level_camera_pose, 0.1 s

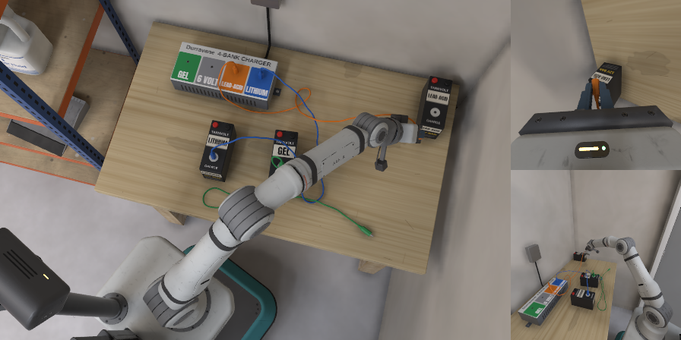R 353 1397 497, 68 71 20, -73 60 32, 13. Base. Camera 1538, -5 96 28, 100 6 0
R588849374568571520427560532013 B500500500

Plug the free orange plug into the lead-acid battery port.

R593847380565571528429543555000
